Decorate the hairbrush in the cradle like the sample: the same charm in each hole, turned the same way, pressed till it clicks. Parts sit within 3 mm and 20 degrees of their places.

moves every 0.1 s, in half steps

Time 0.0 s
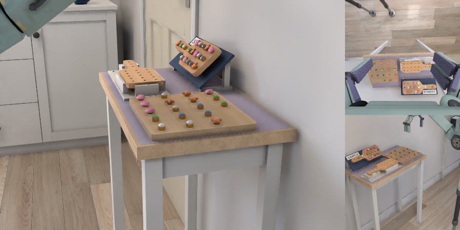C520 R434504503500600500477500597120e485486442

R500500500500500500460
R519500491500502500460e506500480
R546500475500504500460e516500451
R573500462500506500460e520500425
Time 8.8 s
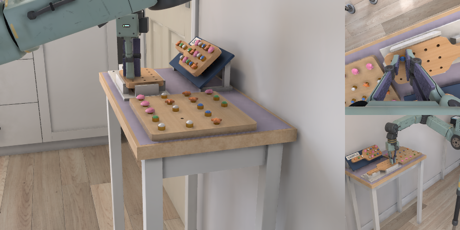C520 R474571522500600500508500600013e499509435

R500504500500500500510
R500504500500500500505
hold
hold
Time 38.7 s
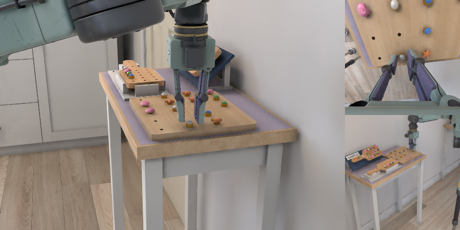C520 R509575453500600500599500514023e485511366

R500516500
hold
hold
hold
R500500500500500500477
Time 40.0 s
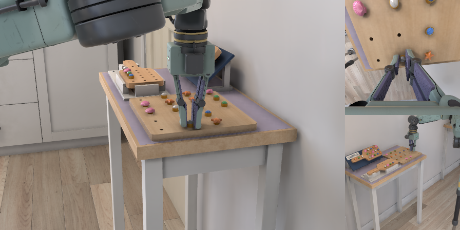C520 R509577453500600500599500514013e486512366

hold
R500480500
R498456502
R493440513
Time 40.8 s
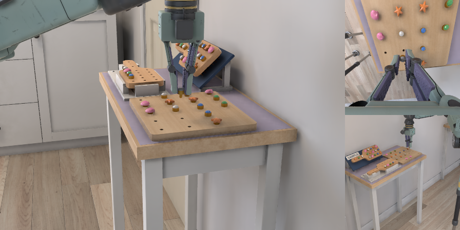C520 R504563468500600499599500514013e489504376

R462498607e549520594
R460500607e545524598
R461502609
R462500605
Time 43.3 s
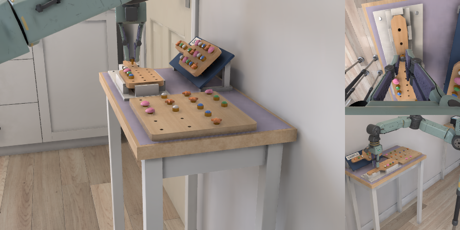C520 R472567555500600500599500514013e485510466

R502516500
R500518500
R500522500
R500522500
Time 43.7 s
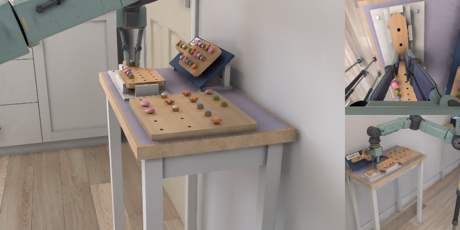C520 R472570555500600500599500514013e486512466

R500522500
hold
R500514500
R500506500
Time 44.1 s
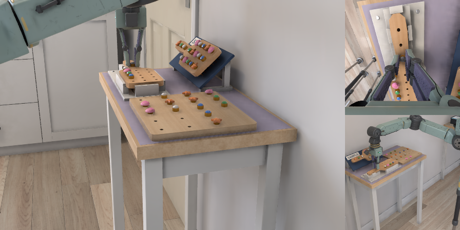C520 R472571555500600500599500514013e486512466

R500504500
hold
hold
R500504500500500500510
R500504500500500500505
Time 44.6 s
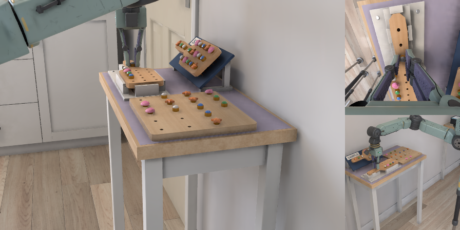C520 R472571555500600500599500514015e486512466

hold
hold
R500486500
R500464500
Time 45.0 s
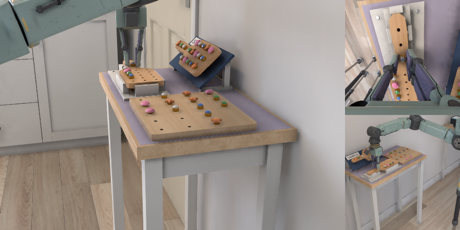C520 R472569555500600500599500514018e486512466

R509458487500504500505
R525476462500510500500
R545492437500516500500
R556498424500520500500
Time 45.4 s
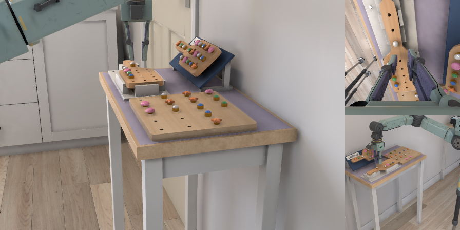C520 R478565546500600500600500506023e489508459

R560500418500522500500
R565500417498522500500
R564500421498522502500
R568500421498522502500
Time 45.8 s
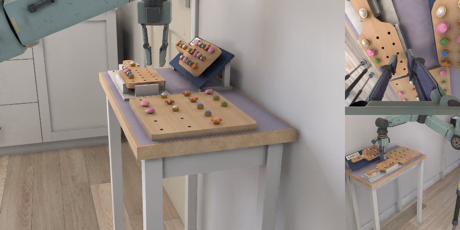C520 R491565529500600500600500490023e496506441

R570502423500524500500
R572502425500522500500
R574504425500522500500
R576508428498522500500
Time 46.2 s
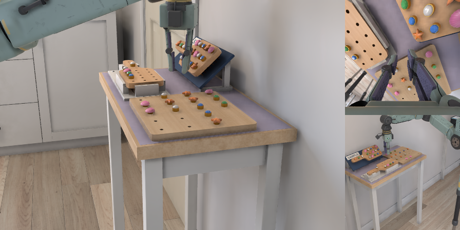C520 R507565514500600501597500474023e499505425

R578512432498524500500
R577516436500522500500
R573520441500522500500
R562524453500522500500
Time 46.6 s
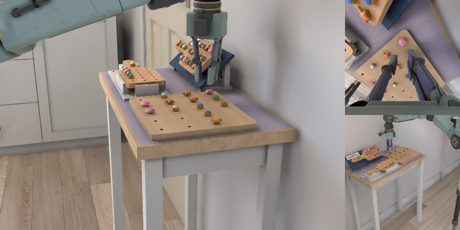C520 R520568502500600501592500461023e500507414

R543524467498520500500
R526524480498516500500
R511516491500510498500
R504508496
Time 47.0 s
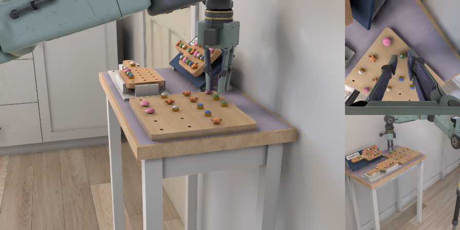C520 R527573497500600500587500450023e500509411

hold
hold
R500510500
R500522500
R500524500
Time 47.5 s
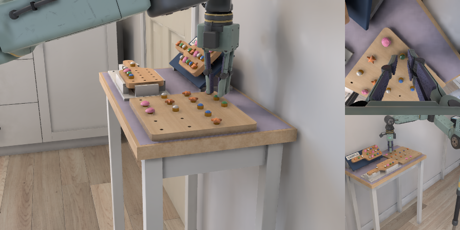C520 R527574497500600500587500450023e501510410

R498518500
R498508500
hold
hold
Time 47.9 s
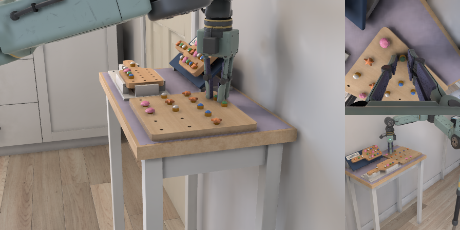C520 R527577497501600500587500450023e501511410

R500500500500500500477
hold
hold
hold
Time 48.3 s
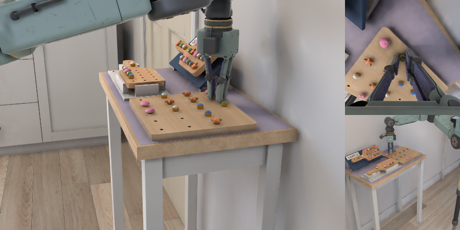C520 R527577497501600500587500450014e501511410

hold
hold
hold
hold
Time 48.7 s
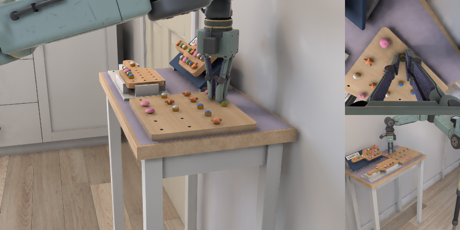C520 R527577497501600500587500450013e501511410

hold
hold
R500478500
R498456502
R489440509
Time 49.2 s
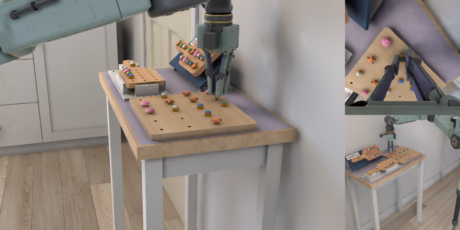C520 R527575497500600500587500450013e500509410

R476442520
R455456543
R435474559
R422490570500498502500
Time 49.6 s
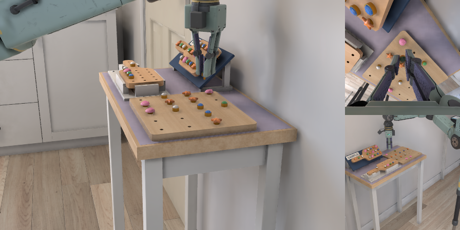C520 R518564505501600500587500450013e499504417

R422498572
R422500570e499512560
R422500570e501526564
R420502570500498500500e495518568
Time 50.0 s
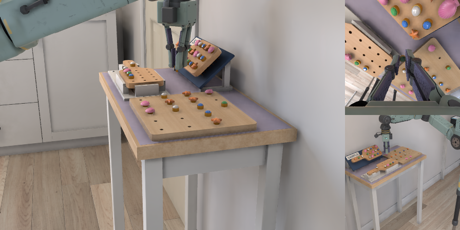C520 R501563520500600500587500451013e498506430

R420502570e486504571
R420500570e482502573
R422498570e478500573
R433500563
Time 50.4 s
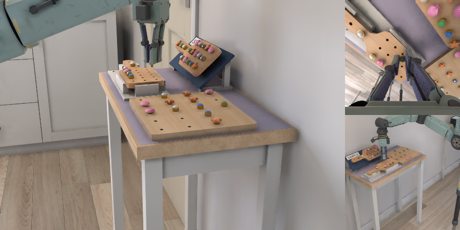C520 R485563535500600500587500451013e495507445

R446500550
R461500535502498500500
R476500522
R489500509
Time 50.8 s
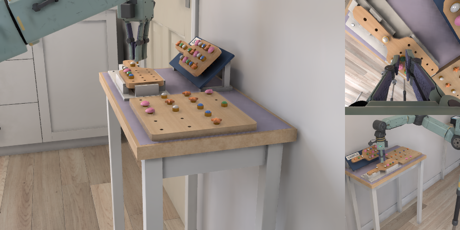C520 R476563543500600500588500452013e491506454

hold
R500500500
hold
R500502500
R498514500
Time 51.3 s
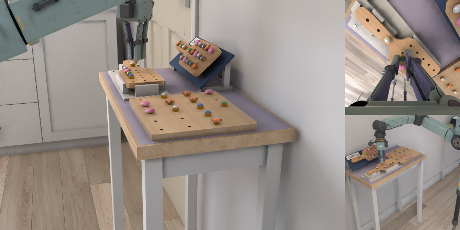C520 R475563543500600500588500452013e491507454

R498526500
R500526500
R500520500
R500518500
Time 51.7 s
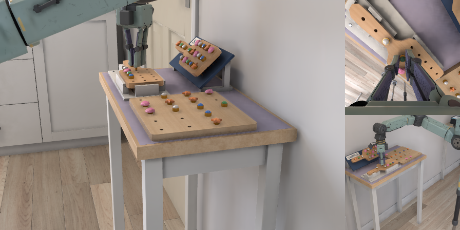C520 R475568543500600500588500452013e492509454

R500518500
R500520500
R500520500
R500520500
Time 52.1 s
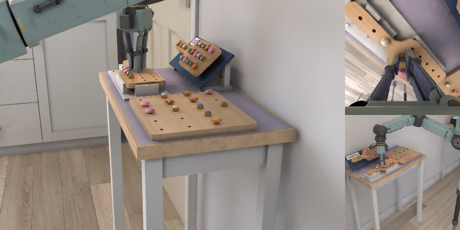C520 R475570543500600501588500452013e492510454

R500518500
R500510500
R500504500
hold
hold
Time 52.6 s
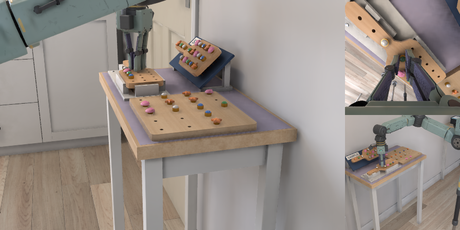C520 R475571543500600500588500452013e492510454

R500504500498500500510
R500504500498500500505
hold
hold
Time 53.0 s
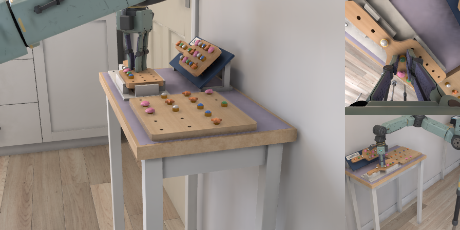C520 R475571543500600500588500452018e492510454

R500486500
R500464500
R507458485500500500514
R523476458
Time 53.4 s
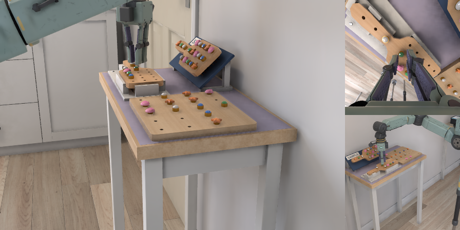C520 R476565541500600500588500452021e492507453

R541492431
R551498412500498500500
R554500404
R554500402500498500500
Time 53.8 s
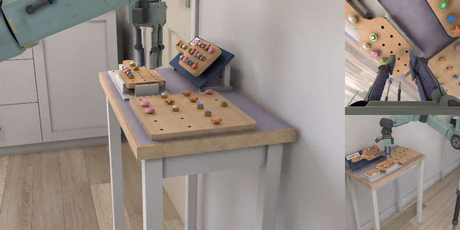C520 R487565523501600500588500453032e497506436

R556500400
R554500404500498502500
R554500404498498502500
R556500402498498500500
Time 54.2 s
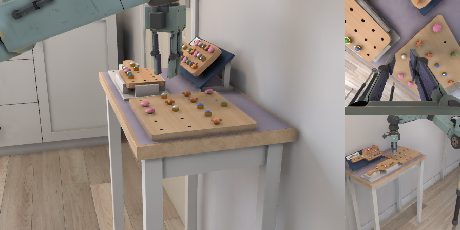C520 R498565502500600501589500454032e500506414

R556500404498498500500
R554502404498496500500
R554504402
R554506404
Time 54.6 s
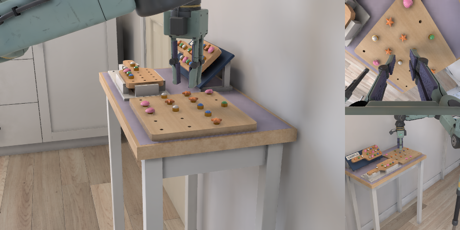C520 R509565482500600500590500456032e497507395

R553510406500498500500e480522420
R554516404
R549522414
R542524425498498500500
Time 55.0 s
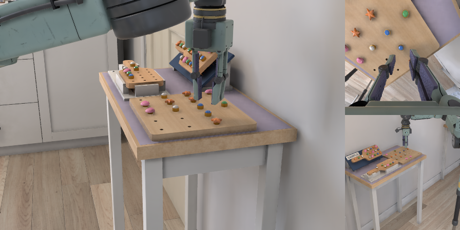C520 R520568463500600501590500457032e493512378

R528526448
R518524469
R509518487
hold
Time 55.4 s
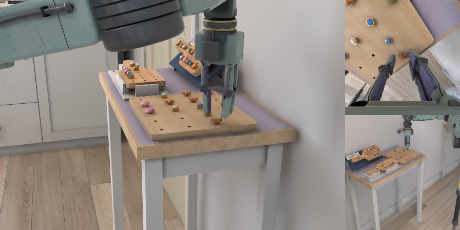C520 R523573457500600500591500458032e491515373

hold
hold
R500512500
R498522500
R498524500
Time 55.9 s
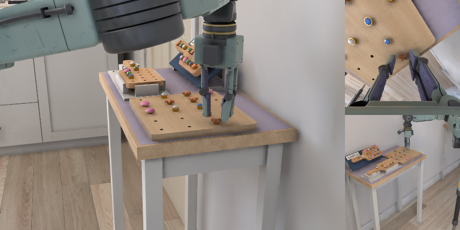C520 R523574457500600500591500458032e491516373

R500516500
R500510500
hold
hold
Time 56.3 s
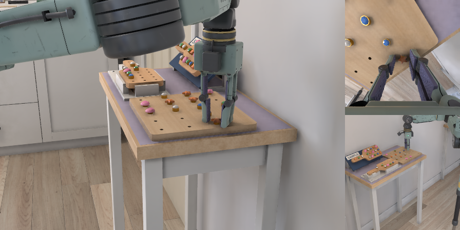C520 R523577457500600500591500458032e491517373

R500498500500500500468
hold
hold
hold
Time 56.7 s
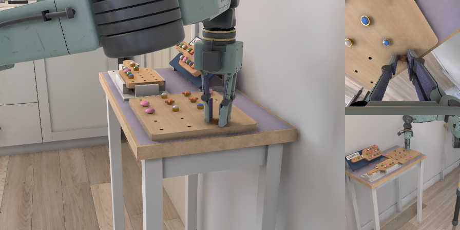C520 R523577457500600500591500458022e491517373

hold
hold
hold
hold
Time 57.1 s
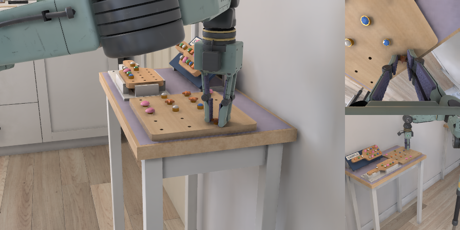C520 R523577457500600500591500458021e491517373

hold
hold
R500480500
R498456502
R493438510
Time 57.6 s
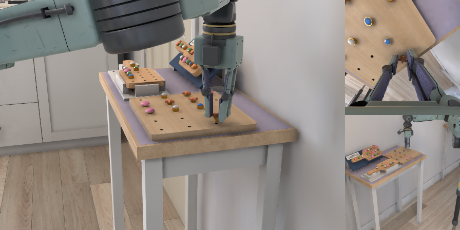C520 R523573457500600500591500458020e491514373

R486436523
R472448552
R458468577
R449488590
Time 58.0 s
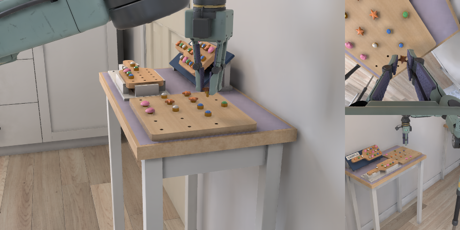C520 R519563465500600500591500458020e493508381

R447496592
R445500594502502500500
R447500594
R447500594
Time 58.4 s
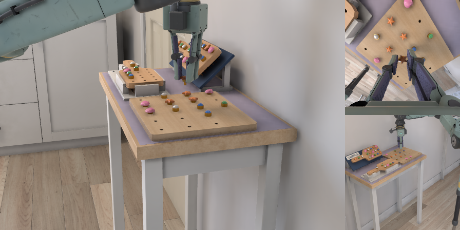C520 R506562486500600500590500457020e497505397

R444500596
R447500594500502500500
R447500592
R447500592
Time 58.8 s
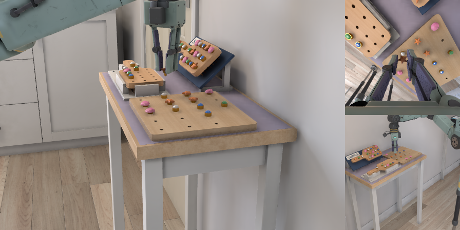C520 R496562504500600499590499456020e499503416

R445500594
R447500594
R447500592502502500500
R456500579
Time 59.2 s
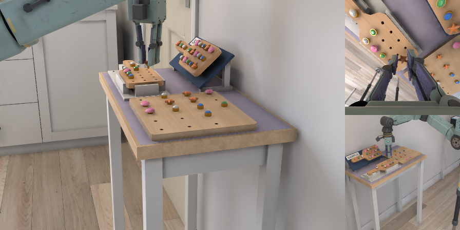C520 R484562526500600499590500455020e496503437

R463500565
R472500548
R484500529
R493500512
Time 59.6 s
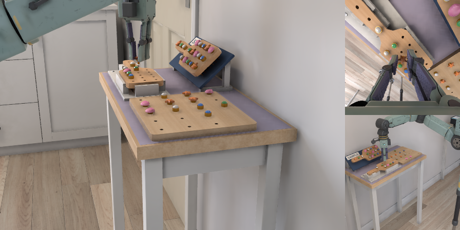C520 R477562536500600500589500455020e493504448

hold
hold
hold
R502518500
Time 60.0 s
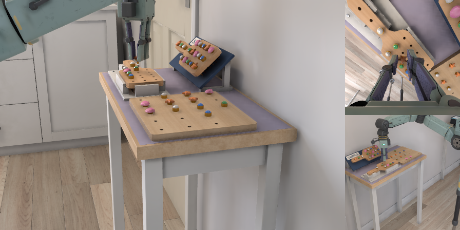C520 R477562537500600500589500455020e493504448

R500536500
R500536500
R500524500
R500516500
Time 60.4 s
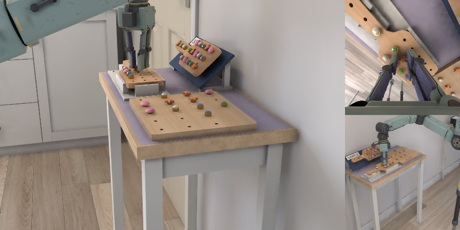C520 R477569537500600500589500455020e494507448

R500518500
R500522500
R500522500
R500522500
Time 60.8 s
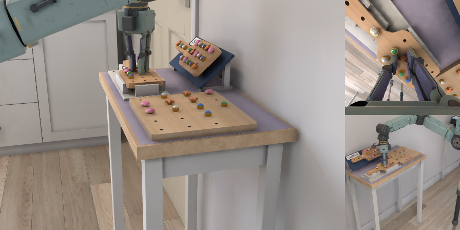C520 R477571537500600500589500455020e494508448

hold
R500512500
R500504500
R500502500
hold
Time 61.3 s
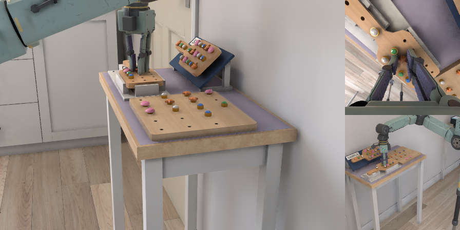C520 R477571537500600500590500456020e494508448

hold
R500502500500502500510
R500502500500502500506
hold
hold
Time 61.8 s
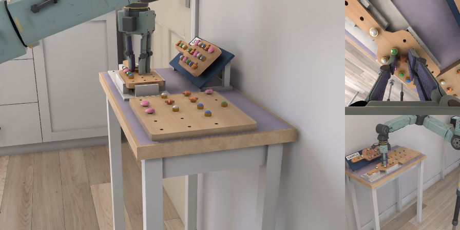C520 R477571537500600500589500455026e494508448

R500486500
R500464500
R503458482500496500504e503488482
R508476450500488500500
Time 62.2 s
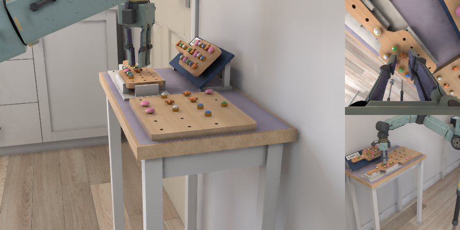C520 R477565536500600500590500456026e494506447

R512494419500482500500
R516500399500476500500
R516502391498474500500
R517506389498474502500
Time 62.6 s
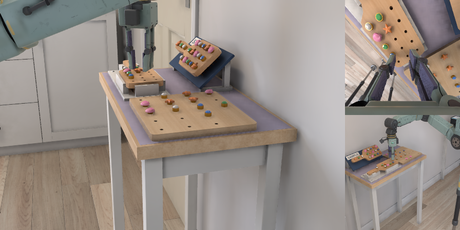C520 R480565517501600501595499470030e498505428

R517512387498472502500
R517516389500472502500
R514522399498472500500
R512526417498474500500
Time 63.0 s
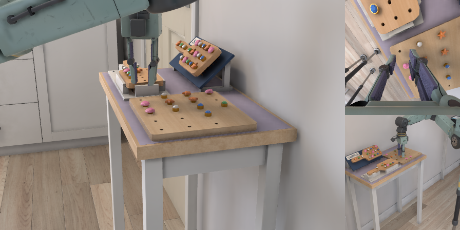C520 R484568494500600501599500489030e499508405

R509526440498478500500
R505524464498482502500
R501518484498488502500
R500510494
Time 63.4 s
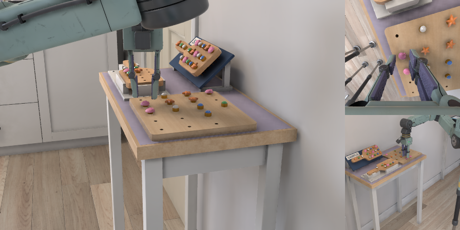C520 R485572486500600500600500502030e499512396

hold
hold
hold
R500510500
R500522500
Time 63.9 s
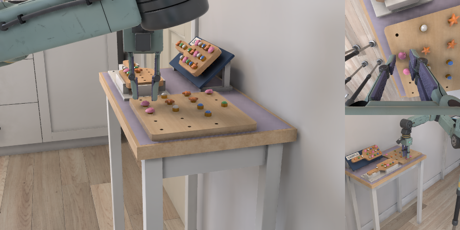C520 R485574485500600500600500503030e499512396

R498524500
R500518500
hold
hold
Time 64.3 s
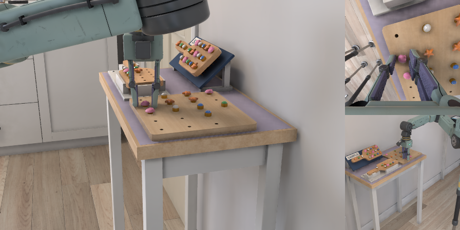C520 R485577485500600500600500503030e500514396

R500500500500500500470
hold
hold
hold
